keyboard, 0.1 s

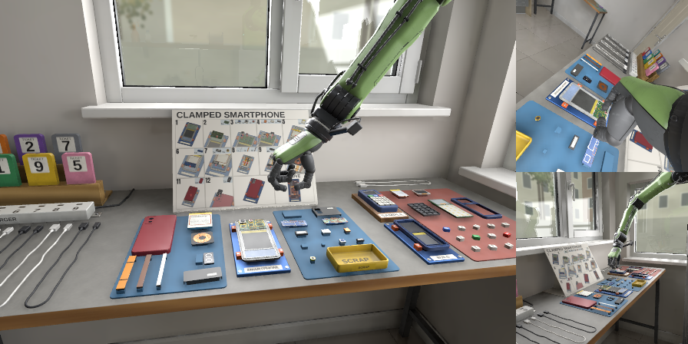R 78 258 627, -1 100 0, -99 -1 -16, 7, tips 17 31 106, 18 63 108, 6 43 74, -10 40 66. Base. Camera 375, 1 32 95, 100 -2 0

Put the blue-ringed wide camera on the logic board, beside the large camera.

> d17 f11 s4 x1
